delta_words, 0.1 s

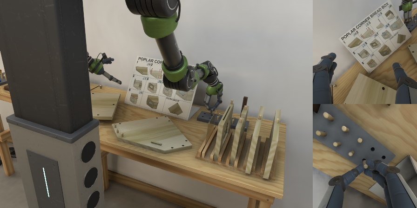R 317 608 1279, 0 100 0, -96 0 -28, 0, tips 0 -9 145, 12 10 147, -12 4 145. L -210 422 1319, 67 40 63, 39 54 -75, 126, tips 0 75 145, 12 -74 147, -12 -74 147. Base. Camera 654, 1 42 91, 100 -2 0

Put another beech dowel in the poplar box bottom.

R left 35 up 21 near 14 tipnear 1 ccw 4t500504498i500493497m500501500 L right 0 B500500500
